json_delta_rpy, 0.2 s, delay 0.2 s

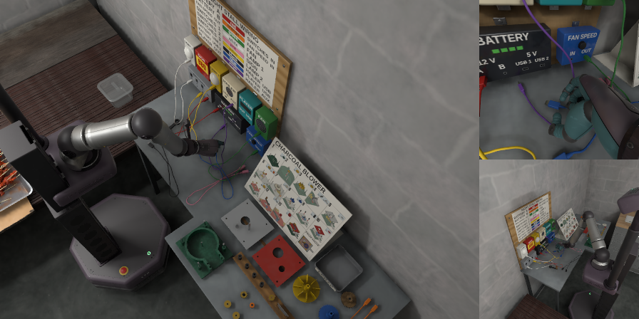R 560 -146 36, 39 39 -84, 75 -65 5, 14, tips 17 27 106, 17 67 108, 6 43 74, -10 40 66, -22 39 60. Base. Camera 27 -1000 1634, 32 39 -87, 79 -61 1

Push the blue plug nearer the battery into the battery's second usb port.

{"arm": {"position": {"x": 8.1, "y": -2.4, "z": -11.1}, "rotation": {"roll": -1.1, "pitch": 0.8, "yaw": -0.3}}}
